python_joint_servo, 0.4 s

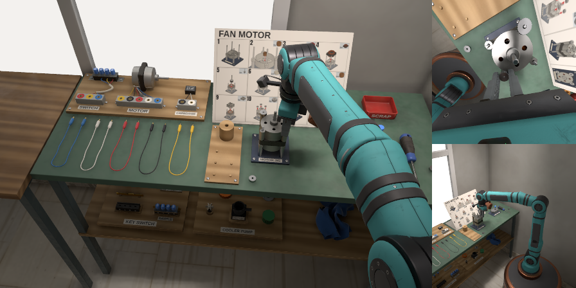R joints -37 -3 104 0 79 116, 512 340 131, 0 0 -100, 98 19 0, 20. Camera -212 151 882, 58 33 -75, 49 -87 -1
arm.servo_j([-0.644, -0.050, 1.812, 0.002, 1.376, 2.025])
arm.gripper.move(0.020)

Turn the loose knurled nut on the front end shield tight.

arm.servo_j([-0.644, -0.050, 1.811, 0.002, 1.378, 2.218])
arm.gripper.move(0.000)
